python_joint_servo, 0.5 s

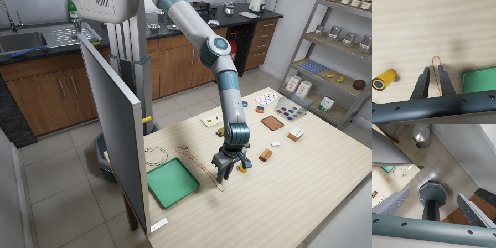R joints 119 9 -88 89 -61 97 -98, 520 52 650, 0 0 -100, 0 -100 0, 128. L joints 35 58 -48 41 -102 65 -154, 492 751 46, 0 0 -100, 78 -63 0, 23. Torso joints 888. Camera 1044 713 796, -72 -18 -67, -31 95 7
right.servo_j([2.083, 0.163, -1.532, 1.561, -1.065, 1.689, -1.703])
right.gripper.move(0.128)
left.servo_j([0.603, 1.017, -0.831, 0.720, -1.778, 1.141, -2.681])
left.gripper.move(0.023)
torso.move(0.888)

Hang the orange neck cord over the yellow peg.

left.servo_j([0.627, 0.976, -0.832, 0.624, -1.778, 1.129, -2.733])
left.gripper.move(0.013)
